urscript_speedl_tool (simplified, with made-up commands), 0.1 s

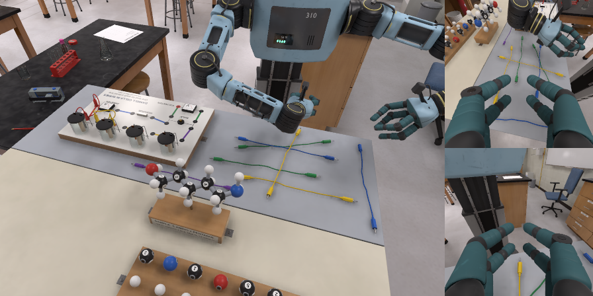R 302 566 812, 46 31 83, 88 -1 -48, 13, tips 19 -15 131, 19 14 131, -19 14 131, -19 -14 131. L 457 504 603, -78 61 9, 11 0 99, 23, tips 19 20 131, 19 -20 131, -19 -20 131, -19 20 131. Base. Camera 1585, 1 70 71, 100 -2 0

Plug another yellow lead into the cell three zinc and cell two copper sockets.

right: speedl(in_tool([0.002, 0.007, 0.006, 0.00, 0.00, 0.00]), a=5)
right: rq_move(225)
right: set_thumb([0.000, 0.000, 0.000])
right: set_index([0.000, 0.000, 0.000])
right: set_middle([0.000, 0.000, 0.000])
right: set_ring([0.000, 0.000, 0.000])
left: speedl(in_tool([-0.006, 0.003, -0.007, 0.00, 0.00, 0.00]), a=5)
left: rq_move(202)
left: set_thumb([0.000, 0.000, 0.000])
left: set_index([0.000, 0.000, 0.000])
left: set_middle([0.000, 0.000, 0.000])
left: set_ring([0.000, 0.000, 0.000])
set_base([0.000, 0.000, 0.00])
